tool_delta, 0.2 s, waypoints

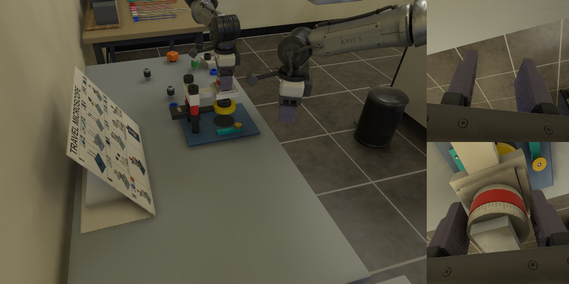R 33 511 945, 0 100 0, -10 0 100, 66. L 187 461 683, 0 100 0, 19 0 98, 44. Base. Camera 694, 0 64 77, 100 1 0

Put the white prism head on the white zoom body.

R500500487500500500500 L500500500
